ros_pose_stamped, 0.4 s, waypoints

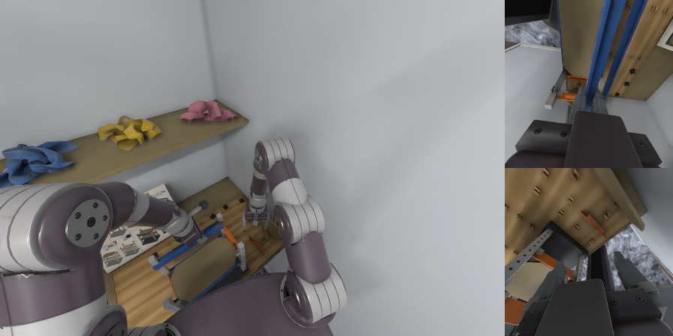R 385 -161 234, -15 12 -98, -25 -96 -8, 91. L 342 65 370, 8 -25 -97, 96 29 1, 15. Base. Camera 21 -26 988, 68 -23 -69, -32 -95 0
right_pose: {position: {x: 0.3848, y: -0.1607, z: 0.2335}, orientation: {x: -0.988, y: 0.122, z: 0.081, w: 0.052}}
right_gripper: {position: 0.0913}
left_pose: {position: {x: 0.3424, y: 0.0652, z: 0.3700}, orientation: {x: 0.589, y: 0.797, z: -0.075, w: 0.108}}
left_gripper: {position: 0.0151}
base: {forward: 0.0000, left: 0.0000, turn_left: 0.000}

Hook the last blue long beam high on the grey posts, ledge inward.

right_pose: {position: {x: 0.3881, y: -0.1931, z: 0.1520}, orientation: {x: -0.893, y: 0.438, z: 0.084, w: 0.062}}
left_pose: {position: {x: 0.2793, y: 0.0350, z: 0.3323}, orientation: {x: 0.569, y: 0.811, z: -0.076, w: 0.109}}
left_gripper: {position: 0.0001}
base: {forward: -0.0003, left: -0.0002, turn_left: 0.000}
